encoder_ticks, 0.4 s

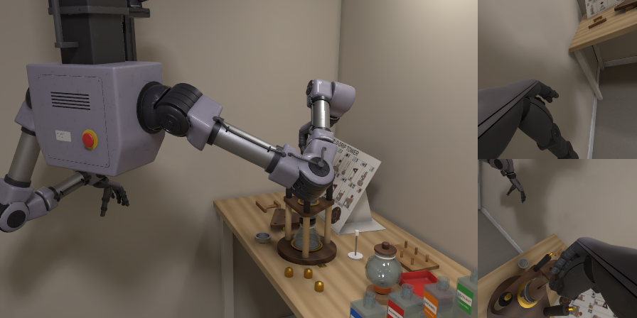R joints 27 56 110 89 -96 -31, 475 -396 329, 0 -1 -100, 50 87 -1, 6, tips 15 37 123, 21 58 125, 5 57 125, -12 43 56, -28 40 51. L joints -27 14 133 7 -68 10, 333 306 80, 0 -1 -100, -100 0 0, 96, tips 15 12 123, 26 -105 124, 5 -106 125, -16 -106 122, -40 -102 103. Torso joints 568. Base. Camera -827 -835 706, 85 45 -27, 47 -88 -1
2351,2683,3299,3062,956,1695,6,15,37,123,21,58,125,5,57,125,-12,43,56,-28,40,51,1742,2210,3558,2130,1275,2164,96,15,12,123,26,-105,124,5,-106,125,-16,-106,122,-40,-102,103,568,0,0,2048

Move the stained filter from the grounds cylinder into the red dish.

2380,2683,3298,3073,933,1711,0,16,41,122,21,55,124,5,55,124,-12,42,56,-27,40,51,1742,2210,3558,2130,1274,2164,96,15,12,123,26,-105,124,5,-106,125,-16,-106,122,-40,-102,103,568,0,0,2048
